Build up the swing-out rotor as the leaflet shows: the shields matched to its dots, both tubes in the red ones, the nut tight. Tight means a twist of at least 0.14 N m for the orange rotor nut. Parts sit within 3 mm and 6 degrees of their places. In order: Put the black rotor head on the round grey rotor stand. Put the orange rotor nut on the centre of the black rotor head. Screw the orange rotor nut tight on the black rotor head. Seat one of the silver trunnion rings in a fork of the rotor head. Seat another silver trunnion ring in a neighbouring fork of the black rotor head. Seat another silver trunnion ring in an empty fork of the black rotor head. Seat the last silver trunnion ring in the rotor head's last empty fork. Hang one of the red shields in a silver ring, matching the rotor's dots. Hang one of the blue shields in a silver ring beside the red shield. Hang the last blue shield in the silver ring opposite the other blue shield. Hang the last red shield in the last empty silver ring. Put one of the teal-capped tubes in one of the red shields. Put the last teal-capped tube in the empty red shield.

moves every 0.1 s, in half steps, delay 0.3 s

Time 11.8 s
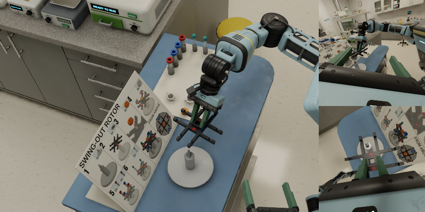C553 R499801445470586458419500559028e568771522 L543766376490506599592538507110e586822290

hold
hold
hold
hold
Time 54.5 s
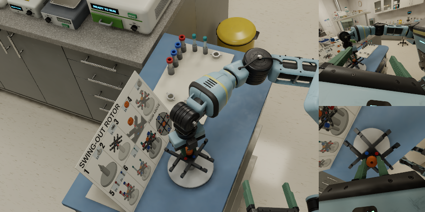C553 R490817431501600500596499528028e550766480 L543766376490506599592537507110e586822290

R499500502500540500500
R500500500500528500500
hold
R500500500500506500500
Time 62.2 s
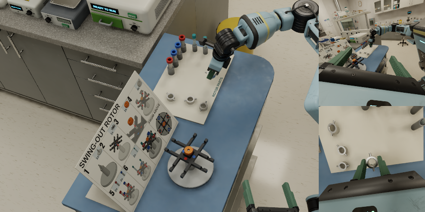C553 R515830525472595511537500593033e604778547 L543766376490506599592537506110e586822290

R479474398500508500500e432478459
R479472398500506500500e431476452
R479472398500506500500e431474446
R479474398500508500500
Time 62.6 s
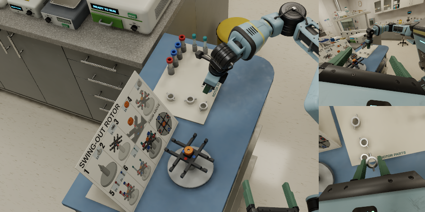C553 R510823499473596513543500590033e586774539 L543766376490506599592537506110e586822290

R479472398500508500500
R479472398498508499500
R478474400500508500500
R478474400500508500500e447474420
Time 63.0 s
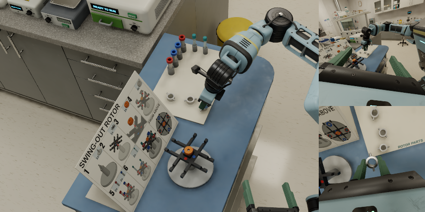C553 R505817477474596514548500588033e572768526 L543766376490506599592537506110e586822290

R479476402499508502500
R485488417499506502500
R487502437500504500500
R491512467
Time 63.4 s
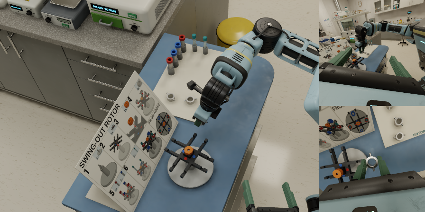C553 R501812457475596516553500585033e562765513 L543766376490506599592537506110e586822290

R498518489
R501514498
hold
hold
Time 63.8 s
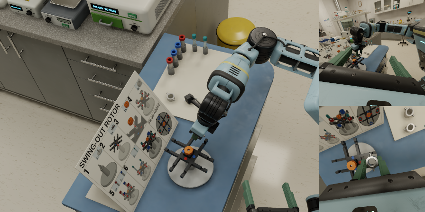C553 R499813446475595517555500583033e556764501 L543766376490506599592537506110e586822290

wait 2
R499510502501502498500
R498520499
R499526497
R500526500
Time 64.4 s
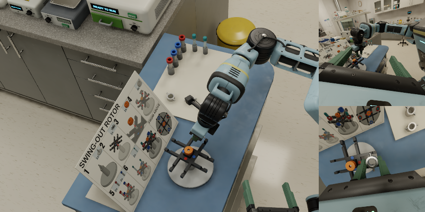C553 R499814446475596516555500583033e556764501 L543766376490506599592537507110e586822290

R500528500
R500526500
R500520500
R500514500
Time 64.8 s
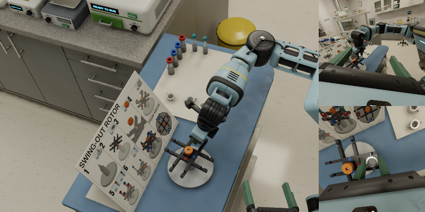C553 R499820446476596517556499583033e555768500 L543766376490506599592537507110e586822290

R500508500
hold
hold
hold
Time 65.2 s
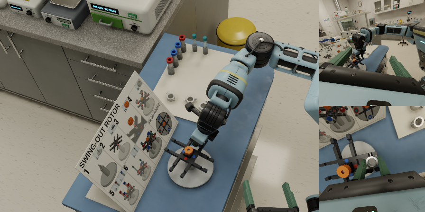C553 R499824446476596517556499583033e555769501 L543766376490506599592537506110e586822290

hold
R500500500500500500515
hold
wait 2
R500492500
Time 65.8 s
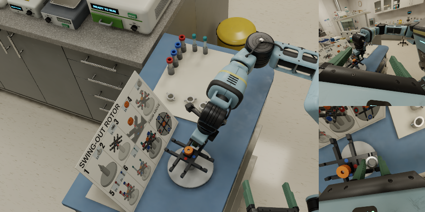C553 R499824446476596517556499583047e555769501 L543766376490506599592537507110e586822290

R500476500
R500450506500498500500
R500424517499496502500
R497430542500488504500
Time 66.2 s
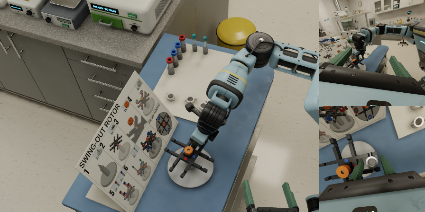C553 R499823446476596517556499583048e555769501 L543766376490506599592537507110e586822290

R493468574503476508500e537488566
R490506599503468510500e550508588
R490524605502464511500e557524592
R489532603503464514500e563530588
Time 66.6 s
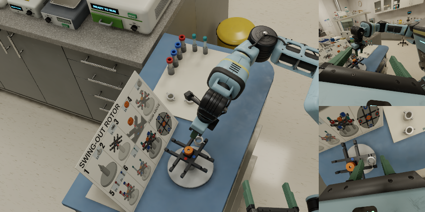C553 R498809452472595515550500587048e560763508 L543766376490506599592538507110e586822290

R491534602504466512500
R491530602502466511500
R492532600502466511500
R490534599504468512500
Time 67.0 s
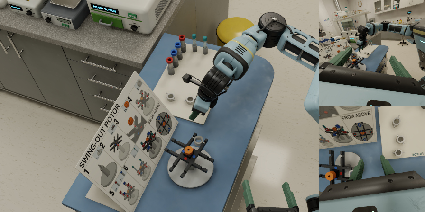C553 R496814472462592509528502596048e570768523 L543766376490506599593537506110e586822290

R490538595504468512500
R492546576503474510500
R497554548500484506500
R497552525501492503500
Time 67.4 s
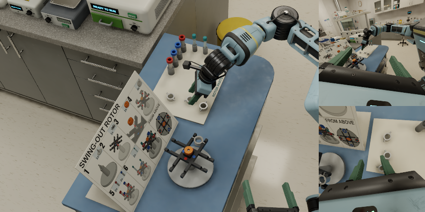C553 R494822497452588499500501600048e587776539 L543766376490506599592537507110e586822290

R499536508502496501500e502504501
R499520502
R500508500
hold
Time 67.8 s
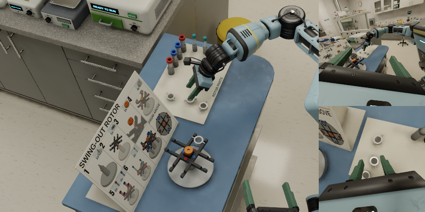C553 R493833506449586494489500599048e591780542 L543766376490506599592537507110e586822290

hold
hold
hold
R500510500
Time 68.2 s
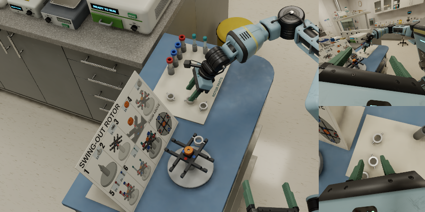C553 R493834506449586494488500599048e591780542 L543766376490506599592537507110e586822290

R500524500
R497536501
R497540501
R498532499497500501500
R500522500
hold
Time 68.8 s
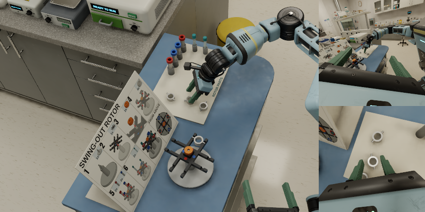C553 R493840506449586494489500599048e590782541 L543766376490506599592537507110e586822290

hold
R500500500500500500479
hold
hold
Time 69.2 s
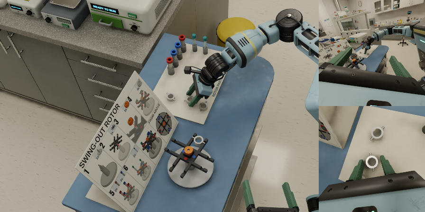C553 R493844506449586493489501599048e590783541 L543766376490506599592537507110e586822290

hold
hold
R500500500500500500492
hold
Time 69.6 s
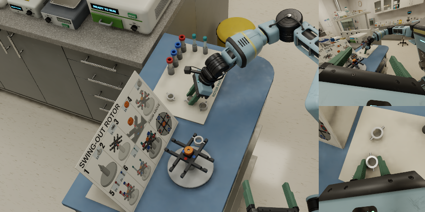C553 R493844506449586493489501599033e590783541 L543766376490506599592537507110e586822290

hold
R500486496
R497470486500496500500
R488460459500484500500
R480456430500474500500
R475454413500468500500e457480473
R475454407500466500500
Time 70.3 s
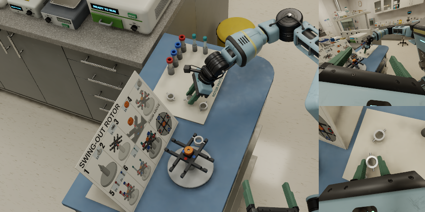C553 R492839502449586491483501599033e589782540 L543765376490506599592538506110e586822290

R476454405500466500500
R476454405500464500500
R475456407500464500500
R475454407499466502500
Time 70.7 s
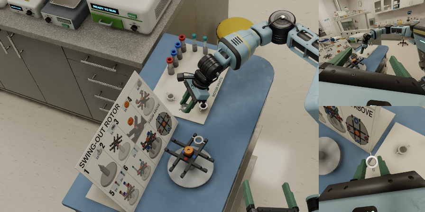C553 R487830485453586480462501593033e581779535 L543766376490506599592537507110e586822290

R477456408500466500500
R477456408500466500500e449482438
R477456408499466502500e452480435
R479460415499468502500e454482431
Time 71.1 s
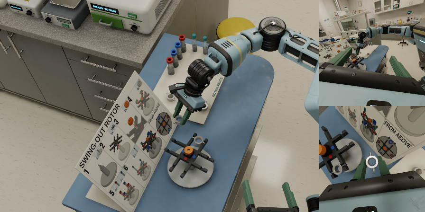C553 R481819462461586467436501577033e567776522 L543766376490506599592537506110e586822290

R482474429498474499500
R486494446500480500500
R492510469500488500500
R497516490
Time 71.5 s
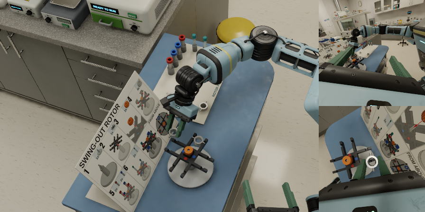C553 R477811445469586459421501562033e560772511 L543765376490506599592538507110e586822290

hold
hold
R500500500
hold
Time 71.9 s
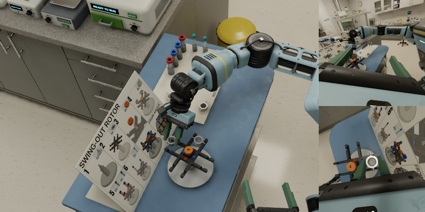C553 R475813439472586456417501556033e556774504 L543766376490506599592537506110e586822290

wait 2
R500510500
R500522500
R500528500
R500528500
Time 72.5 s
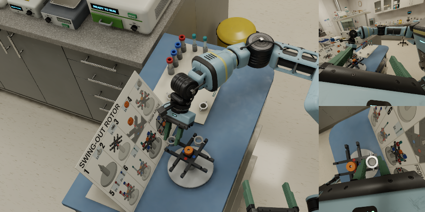C553 R475813439472586456417501556033e556774504 L543766376490506599592537507110e586822290

R500528500
R500526500
R500522500
R500516500
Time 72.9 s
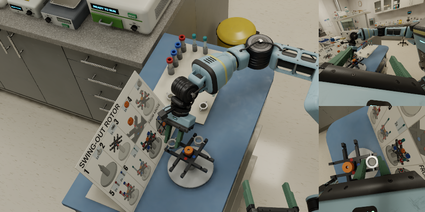C553 R475819439472586456417501556033e556776505 L543766376490506599592537507110e586822290

hold
hold
hold
hold
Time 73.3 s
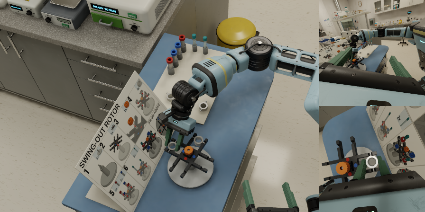C553 R475823439472585456417501556033e556778505 L543766376490506599592537507110e586822290

hold
R500502500502498501515
hold
hold
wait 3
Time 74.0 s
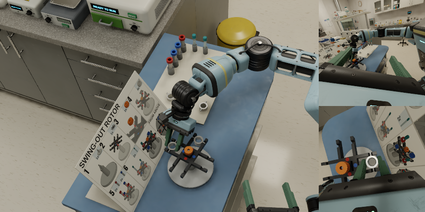C553 R475823439472586457417501555033e556778505 L543766376490506599592537507110e586822290

hold
hold
R500490500
R500474500
R502450505
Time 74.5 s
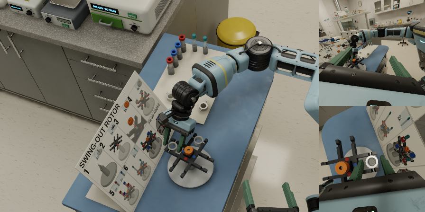C553 R476824439472586457417501555048e556778505 L543766376490506599592537507110e586822290

R510424514
R522434538
R536476567501498498500
R546516588501496498500
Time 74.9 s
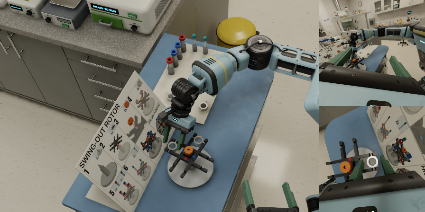C553 R476816440472586457417501555048e557774506 L543766376490506599592537507110e586822290

R549534591
R549540589500498500500e558514573
R548538589500496500500
R549538589500496500500
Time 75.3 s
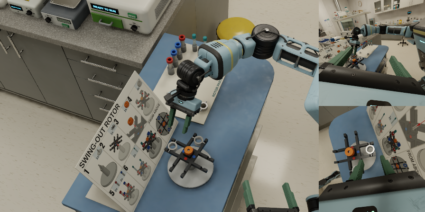C553 R483811453473586457416501554048e563774516 L543766376490506599592537507110e586822290

R549542591503496499500
R548540589
R546538586500498500500
R540538575500496500500
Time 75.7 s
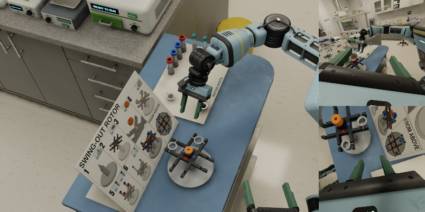C553 R495821475474586456415500552048e580779535 L543766376490506599592537507110e586822290

R531542559
R520540538
R508530518
R502518505
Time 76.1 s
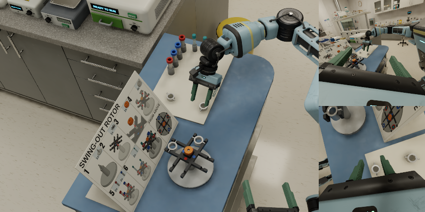C553 R503828491474586456414500550048e590782541 L543765376490506599592538506110e586822290

hold
R500502500
hold
hold
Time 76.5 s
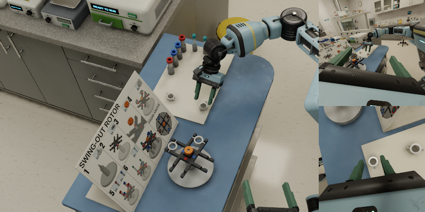C553 R506835496475586456413500550048e594784543 L543766376490506599592537507110e586822290

hold
R498510499
R498522499
R499534497
R499538497
R500532500
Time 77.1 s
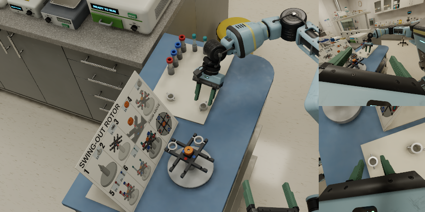C553 R506837496475586456413500550048e593784543 L543766376490506599592537507110e586822290

R500520500
R500510500
hold
R500500500
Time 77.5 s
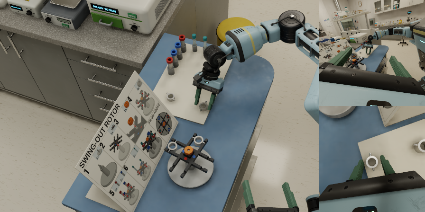C553 R506844496475586456413500550048e593786543 L543766376490506599592537507110e586822290

R500500500500500500479
hold
hold
hold
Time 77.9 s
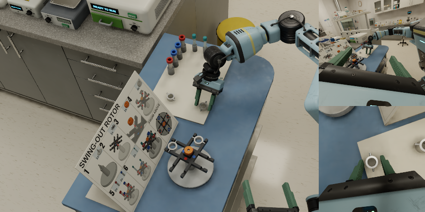C553 R506844496475586456413500550043e593786542 L543766376490506599592537507110e586822290

hold
R500500500500500500492
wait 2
R500484500
R500464496
R499436485e500476500
R501416470e494470498
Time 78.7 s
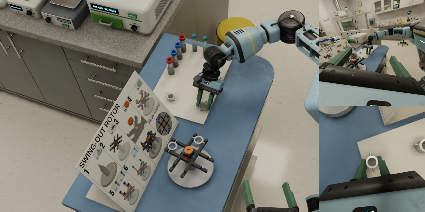C553 R506844496475586456413500550033e593786543 L543766376490506599592537507110e586822290

R498418448
R499436425501502498500
R496450409
R497468400500504500500
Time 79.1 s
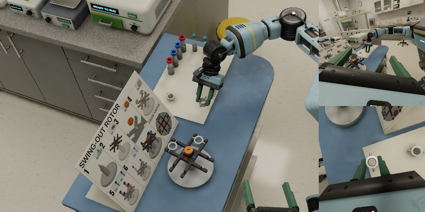C553 R506829492475586456413500550033e591781542 L543766376490506599592537506110e586822290

R497476396e456484470
R497476396e452482464
R497476396500502500500e451480460
R497476396500504500500
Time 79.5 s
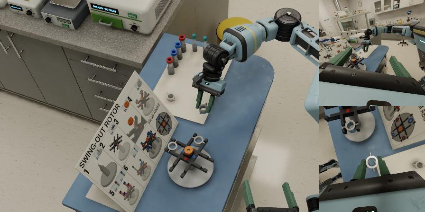C553 R505820474474587457414500552033e585779538 L543766376490506599592537506110e586822290

R498478394
R497478396498504499500
R496476398
R498480403499502502500
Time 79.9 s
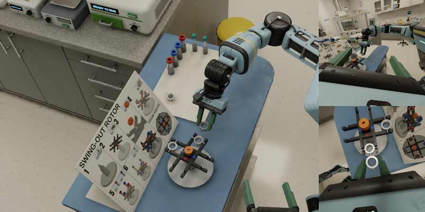C553 R504815448473587458416500553033e571774526 L543765376490506599592538506110e586822290

R498492420499502502500
R498506439500502500500e475490458
R498516467
R500516489
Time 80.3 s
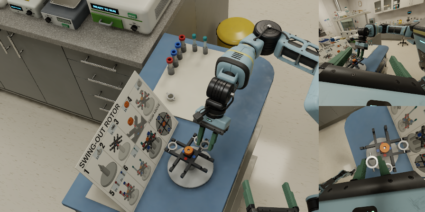C553 R504810429472587458417500555033e563771515 L543766376490506599592537506110e586822290

R500512500
hold
hold
hold
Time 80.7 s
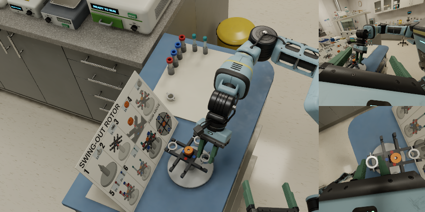C553 R504813420472587458417500556033e559771509 L543766376490506599592537506110e586822290

hold
R501510503
R501520503
R500526500
R500526500
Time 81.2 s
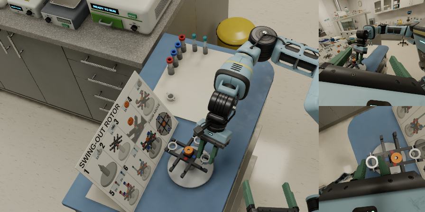C553 R504814420472587458417500556033e559771509 L543766376490506599592538507110e586822290

R500528500
R500526500
R500520500
R500514500
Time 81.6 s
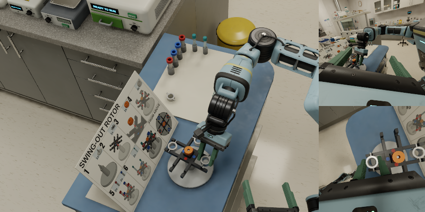C553 R504819421472587459417500556033e559774510 L543766376490506599592537507110e586822290

hold
hold
hold
hold
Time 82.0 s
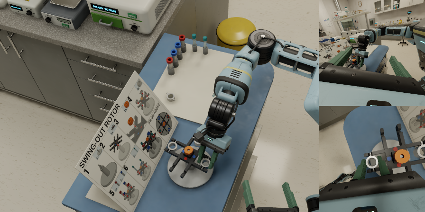C553 R504823421472587458417500556033e559776510 L543766376490506599592537507110e586822290

hold
R500500500500500500515
hold
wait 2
R500492500
